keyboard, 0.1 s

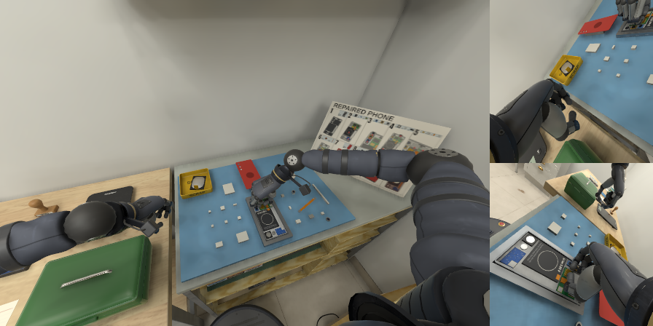R 63 547 349, -3 100 -2, -95 -3 -30, 0, tips 18 35 106, 18 57 108, 7 43 74, -10 40 66, -21 39 59. L -257 489 254, 0 100 0, -20 0 -98, 6, tips 18 -32 106, 18 -61 108, 7 -43 74, -10 -40 66, -21 -39 59. Base. Camera 1458, 0 68 73, 100 0 0

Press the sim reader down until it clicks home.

R> x1 thumb 0 1 0 index 0 -1 0
